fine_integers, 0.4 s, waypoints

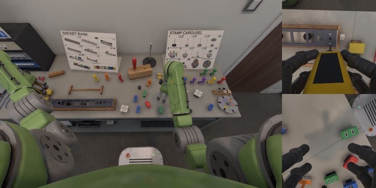R 467 -159 125, 0 0 -100, -84 54 0, 64, tips 18 -40 147, 18 40 146, -18 40 146, -18 -40 146. L 481 605 185, 0 -2 -100, 1 100 -2, 34, tips 19 25 146, 18 -24 146, -18 -22 145, -18 28 145. Base. Camera 100 2 802, 49 -1 -87, -2 -100 0
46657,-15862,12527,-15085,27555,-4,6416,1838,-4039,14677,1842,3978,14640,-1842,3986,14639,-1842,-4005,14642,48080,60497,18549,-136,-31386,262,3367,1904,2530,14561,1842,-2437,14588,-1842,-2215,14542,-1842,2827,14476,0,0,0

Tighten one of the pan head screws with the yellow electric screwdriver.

46623,-15891,12541,-15081,27551,0,6387,1838,-4033,14677,1842,4016,14635,-1842,4025,14634,-1842,-4045,14637,47985,60395,18745,-131,-31393,252,1885,1839,-1446,12384,2042,2762,10790,-1642,2581,11243,-1542,-1073,12776,7,-21,0
